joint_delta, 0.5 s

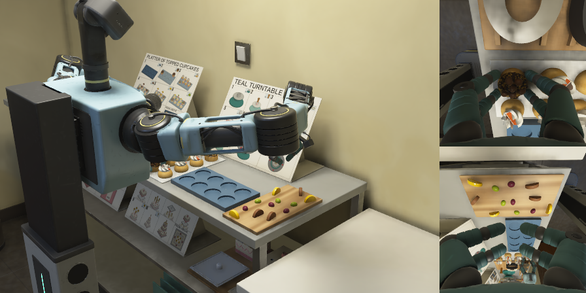R joints 107 61 -106 101 111 -78 -144, 480 -237 166, 0 28 -96, -100 -1 0, 18, tips 19 -17 109, 19 17 109, -19 17 109, -19 -17 109. L joints 102 69 -123 126 -100 70 57, 372 261 26, 0 0 -100, 100 1 0, 38, tips 19 27 131, 19 -27 131, -19 -27 131, -19 27 131. Torso joints 708. Base. Camera -552 -1180 774, 60 70 -37, 76 -65 -1

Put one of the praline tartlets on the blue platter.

R500500500500500500500501t500500500i500500500m500500500r500500500 L516504513510519522500482t500497499i500505500m500505499r500495499 B500500500
